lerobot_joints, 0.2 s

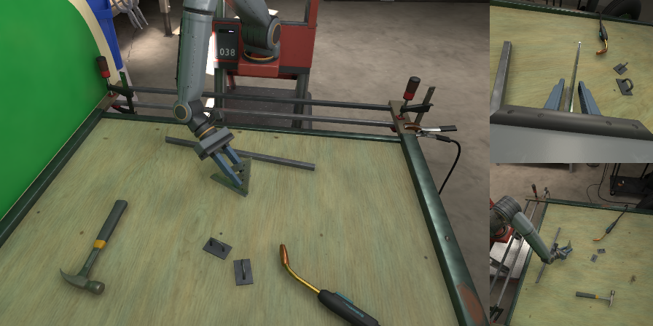R joints 22 40 121 87 53 15, 726 6 53, 45 68 -58, 87 -47 12, 35. Torso joints 217. Camera 1440 112 793, -73 -10 -68, -14 99 0
{"j1.pos": 22.0, "j2.pos": 39.7, "j3.pos": 120.9, "j4.pos": 87.4, "j5.pos": 53.3, "j6.pos": 15.2, "grip.pos": 27, "t1.pos": 216.7}

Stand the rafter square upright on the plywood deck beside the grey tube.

{"j1.pos": 22.0, "j2.pos": 39.6, "j3.pos": 120.9, "j4.pos": 87.4, "j5.pos": 53.1, "j6.pos": 15.2, "grip.pos": 33, "t1.pos": 216.7}
